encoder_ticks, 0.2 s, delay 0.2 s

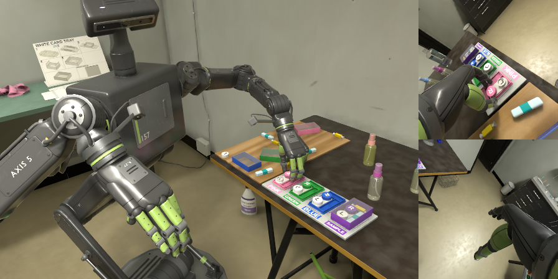R joints 46 75 -12 131 77 -98 43, 380 -328 249, 0 0 -100, 100 0 0, 96, tips 15 -12 123, 21 106 124, 4 106 125, -13 107 122, -28 104 102. L joints 38 74 -51 122 69 -50 7, 408 254 33, 0 0 -100, -78 63 0, 37, tips 16 -21 124, 23 -72 126, 6 -72 125, -10 -41 58, -22 -40 54. Torso joints 300. Base. Camera 709 -627 620, -51 74 -44, 84 53 -8
2577,2900,1914,3533,2929,930,2532,96,15,-12,123,21,106,124,4,106,125,-13,107,122,-28,104,102,2475,2891,1473,3439,2835,1478,2125,37,16,-21,124,23,-72,126,6,-72,125,-10,-41,58,-22,-40,54,300,0,0,2048

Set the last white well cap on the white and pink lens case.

2577,2900,1915,3533,2929,930,2532,96,15,-12,123,21,106,124,4,106,125,-13,107,122,-28,104,102,2483,2893,1478,3444,2843,1468,2127,36,15,-21,124,23,-73,126,6,-73,125,-10,-40,64,-21,-40,59,300,0,0,2048
